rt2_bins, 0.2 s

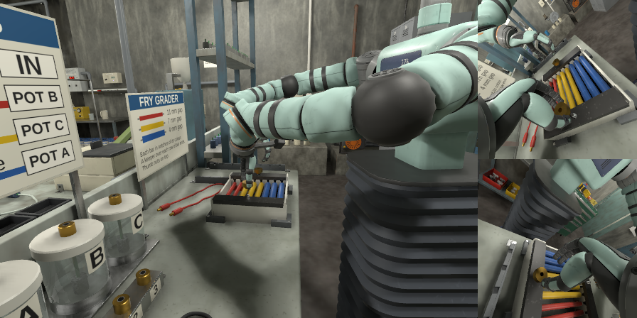R 443 -122 1005, 0 0 -100, -78 63 -1, 41, tips 12 13 105, 18 66 105, 3 66 105. L 476 81 990, 0 -1 -100, -11 99 -1, 23, tips 13 -20 104, 18 -55 105, 3 -55 105. Base. Camera 460 731 1229, 6 -96 -26, -100 -5 -4

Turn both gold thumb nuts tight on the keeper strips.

0 128 128 120 129 129 134 126 128 128 128 128 128 128 128 128 128 128 128 128 128 128 128 230 128 128 128 128 128 128 128 128 128 128 128 128
